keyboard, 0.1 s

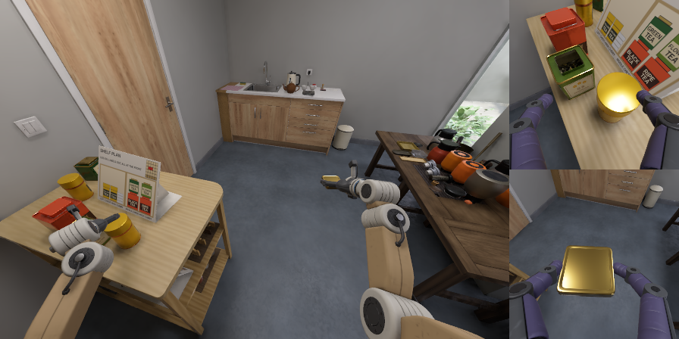R 326 463 509, -1 58 82, 100 1 1, 65, tips 0 -50 146, 0 32 147. L -562 529 343, -56 64 52, 68 1 73, 114, tips 0 66 146, 0 -65 146. Base. Head 0 38. Camera 1565, 0 62 79, 100 0 0

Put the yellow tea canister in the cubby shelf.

R> x15 L> x1 B 2 -13 0.1
